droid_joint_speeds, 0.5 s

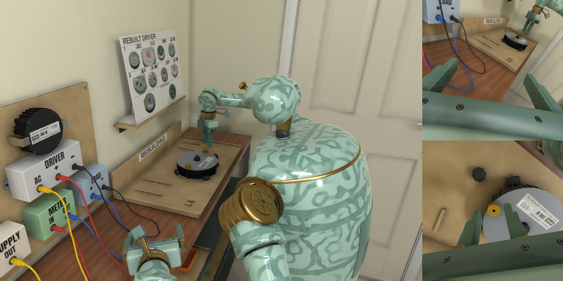R joints 112 55 -91 94 -124 116 123, 555 -321 107, 1 0 -100, -84 54 -1, 37. L joints -40 34 60 144 -69 66 -71, 329 301 147, 63 -75 -19, -75 -65 10, 110. Torso joints 203. Base. Camera -96 767 677, 46 -79 -40, -86 -51 3

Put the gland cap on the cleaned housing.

[0.13, 0.09, -0.14, 0.04, 0.09, -0.05, -1.25, 0.60, 0.00, 0.00, 0.00, 0.00, 0.00, 0.00, 0.00, 0.00, 0.000, 0.000, 0.000, 0.000]
